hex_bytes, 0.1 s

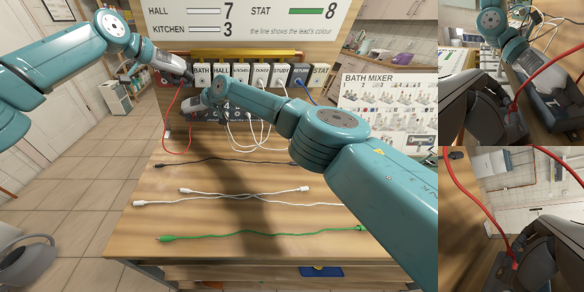R -107 304 529, -13 79 60, -99 -12 -5, 1, tips 21 35 105, 19 58 108, 7 46 62. L -126 172 534, 9 75 66, -100 9 4, 3, tips 19 -34 106, 19 -58 108, 6 -46 62. Base. Head 0 41. Camera 413, 0 66 75, 100 0 0

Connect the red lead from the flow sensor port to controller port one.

800800800800800800FFA800800800800800800800800800800800800800800800FFF800800800800800800800800800800800800800800
